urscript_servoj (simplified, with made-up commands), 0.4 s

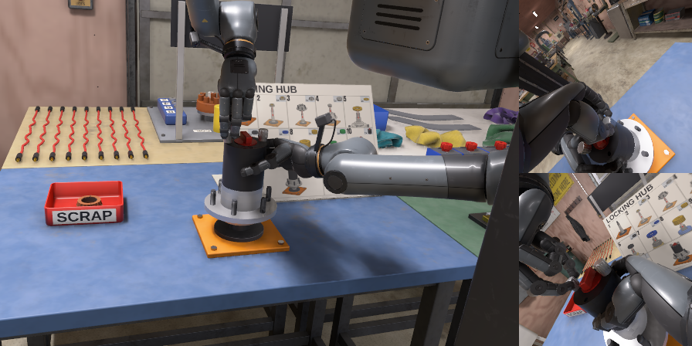R joints -23 -2 -32 95 -20 -2 90, 479 20 168, 42 86 -29, 89 -46 -5, 76, tips 9 1 123, 28 93 125, 6 95 125, -17 96 121. L joints 96 20 -126 59 -42 87 9, 490 55 235, 1 -1 -100, 88 -47 1, 11, tips 17 -32 123, 25 -61 125, 6 -59 125, -14 -43 56. Torso joints 906. Base. Camera -294 539 505, 76 -55 -36, -56 -83 8
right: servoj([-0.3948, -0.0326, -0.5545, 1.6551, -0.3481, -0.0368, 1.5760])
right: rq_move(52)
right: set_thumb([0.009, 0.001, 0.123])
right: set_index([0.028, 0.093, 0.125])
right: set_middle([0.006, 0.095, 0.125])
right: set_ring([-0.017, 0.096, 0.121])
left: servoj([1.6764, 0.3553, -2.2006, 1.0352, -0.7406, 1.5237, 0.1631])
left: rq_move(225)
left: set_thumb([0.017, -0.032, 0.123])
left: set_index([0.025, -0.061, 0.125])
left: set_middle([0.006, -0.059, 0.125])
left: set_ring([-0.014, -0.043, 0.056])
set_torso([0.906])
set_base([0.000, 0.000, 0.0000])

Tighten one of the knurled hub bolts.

right: servoj([-0.3962, -0.0313, -0.5509, 1.6480, -0.3466, -0.0351, 1.5750])
right: rq_move(91)
right: set_thumb([0.013, 0.043, 0.119])
right: set_index([0.028, 0.068, 0.124])
right: set_middle([0.005, 0.081, 0.124])
right: set_ring([-0.016, 0.089, 0.122])
left: servoj([1.8313, 0.2883, -2.2141, 1.2709, -1.1389, 1.4121, -0.3066])
left: rq_move(255)
left: set_thumb([0.018, -0.045, 0.119])
left: set_index([0.025, -0.055, 0.123])
left: set_middle([0.006, -0.055, 0.123])
left: set_ring([-0.013, -0.043, 0.056])
